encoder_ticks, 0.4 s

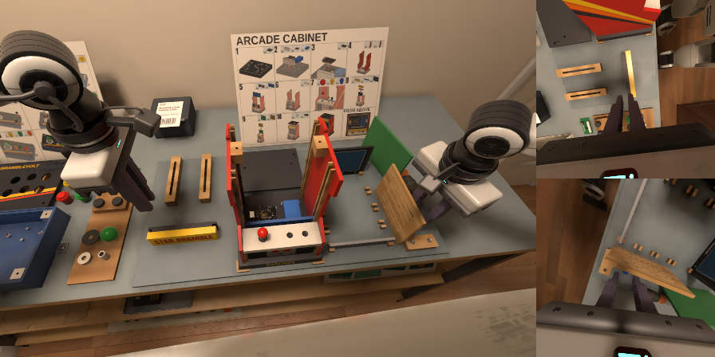R joints 97 78 -117 124 73 -78 -55, 349 -383 67, 3 -14 -99, 97 23 0, 32. L joints 107 45 -111 115 -82 78 -25, 407 188 153, 0 0 -100, -100 3 0, 12. Torso joints 388. Base. Head -8 54. Camera 143 -10 547, 58 -8 -81, -14 -99 0
3156,2940,721,3456,2882,1163,1422,32,3267,2564,788,3356,1110,2932,1760,12,388,0,0,2048,1957,2662

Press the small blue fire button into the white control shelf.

3144,2937,718,3454,2871,1176,1428,32,3267,2564,788,3356,1110,2932,1760,12,388,0,0,2048,1957,2662
